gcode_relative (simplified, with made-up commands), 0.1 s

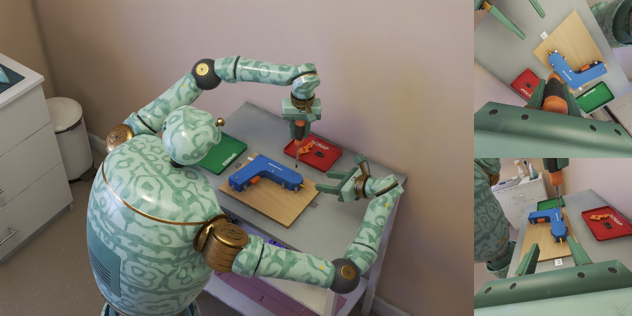R 566 -165 123, -24 88 -41, 96 27 -1, 56. L 569 -35 222, -1 0 -100, -78 62 0, 30. Base. Camera -444 -1041 1514, 43 56 -70, 79 -61 0

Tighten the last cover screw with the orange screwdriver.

T2 G91 G1 X-0.6 Y0.1 Z-1.5 A0.0 B0.0 C5.6 S0.0
